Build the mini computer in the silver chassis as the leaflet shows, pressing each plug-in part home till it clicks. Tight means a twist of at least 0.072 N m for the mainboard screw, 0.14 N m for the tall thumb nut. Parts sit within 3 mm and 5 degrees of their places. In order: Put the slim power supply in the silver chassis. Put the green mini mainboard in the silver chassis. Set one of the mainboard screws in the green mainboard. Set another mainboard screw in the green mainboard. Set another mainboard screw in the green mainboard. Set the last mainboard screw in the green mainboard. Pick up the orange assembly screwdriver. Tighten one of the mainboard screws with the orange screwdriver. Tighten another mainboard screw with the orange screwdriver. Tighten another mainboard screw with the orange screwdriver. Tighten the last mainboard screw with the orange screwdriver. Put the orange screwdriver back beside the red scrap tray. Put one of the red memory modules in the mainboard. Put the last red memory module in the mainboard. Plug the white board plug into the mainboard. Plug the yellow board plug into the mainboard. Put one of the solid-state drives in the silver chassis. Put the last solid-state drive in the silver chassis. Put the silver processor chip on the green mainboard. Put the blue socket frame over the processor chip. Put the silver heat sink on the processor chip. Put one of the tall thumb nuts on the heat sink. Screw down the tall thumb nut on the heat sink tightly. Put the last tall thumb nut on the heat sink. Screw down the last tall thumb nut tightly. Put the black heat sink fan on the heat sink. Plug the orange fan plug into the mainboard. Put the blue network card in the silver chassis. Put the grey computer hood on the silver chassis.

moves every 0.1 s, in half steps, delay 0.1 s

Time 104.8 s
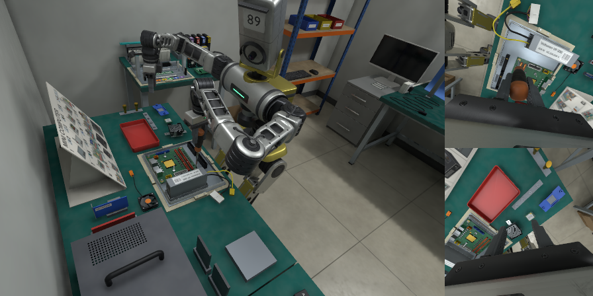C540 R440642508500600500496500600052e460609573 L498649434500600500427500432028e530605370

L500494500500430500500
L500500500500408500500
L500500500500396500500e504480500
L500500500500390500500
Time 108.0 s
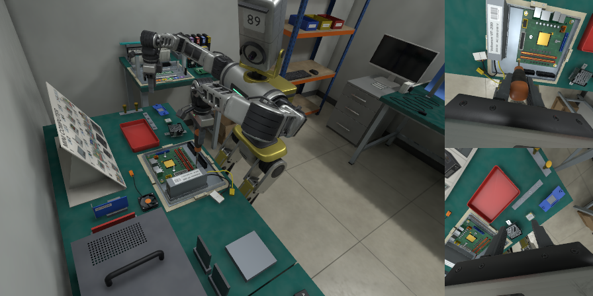C540 R440642508500600500496500600052e460609573 L498649434499600500472500596028e536583373

L500506500500614500500e492526492
L500506500499614498500
L500506500499614498500
L500506500500612500500e493526494
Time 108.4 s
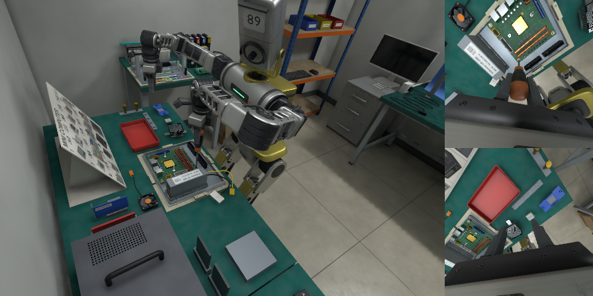C540 R440642508500600500496500600052e460609573 L498649434500600500552500585028e534589372

L502506499500612500500
L502506499500614500500
L500506500500614500500e495522498
L500506500500614500500
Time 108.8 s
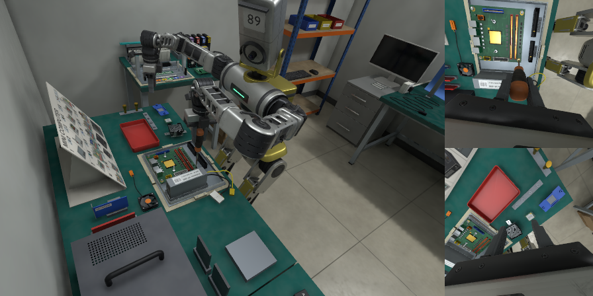C540 R440642508500600500496500600052e460609573 L498649434500600500598500519028e533593371

L500506500500614500500
L500506500500612500500
L500506500500612500500e494518501
L502506499500614500500
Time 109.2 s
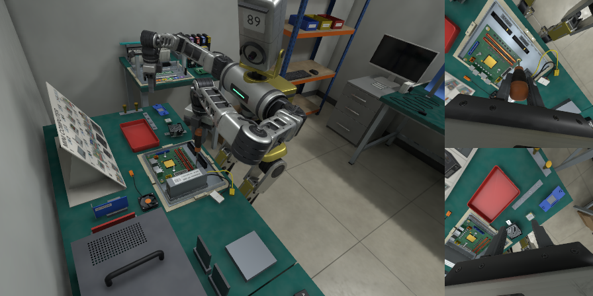C540 R440642508500600500496500600052e460609573 L498649434500600500580500440028e532598370

L502506499500614500500
L502506499500614500500
L500506500500614500500e498518496
L500506500500614500500
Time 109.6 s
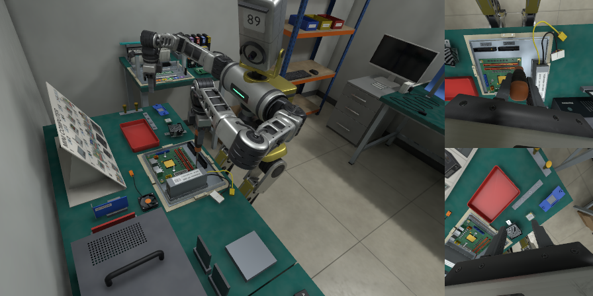C540 R440642508500600500496500600052e460609573 L498649434500600500509500400028e531601370

L500506500500612500500
L500506500500604500500
L500506500500588500500e499512498
L500506500502554499500
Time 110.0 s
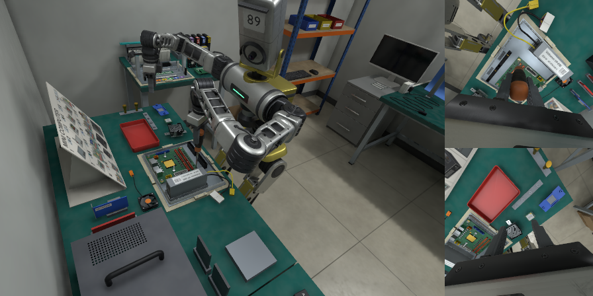C540 R440642508500600500496500600052e460609573 L498649434500600500436500423028e530604370

hold
hold
hold
L500498500500496500500
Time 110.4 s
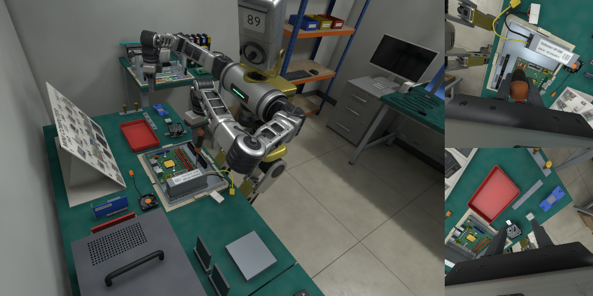C540 R440642508500600500496500600052e460609573 L498649434500600500425500434028e530605370

L500492500500486500500
L500490500500458500500
L500494500500430500500
L501500502500410500500
